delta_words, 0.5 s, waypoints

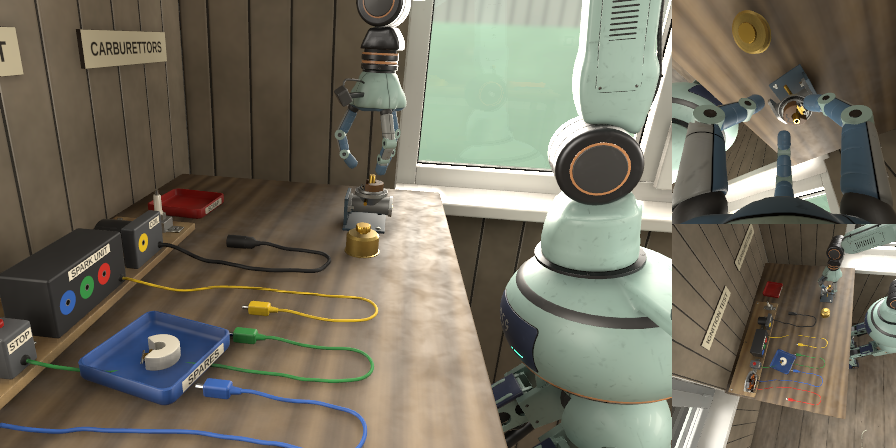R 71 198 826, 0 100 -1, -33 1 94, 52, tips 0 -34 147, 29 17 146, -29 17 147. Base. Camera 325, 1 36 93, 100 -4 0

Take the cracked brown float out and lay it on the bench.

R right 5 down 12 away 36 cw 54 open 1t500500500i500500500m500500500
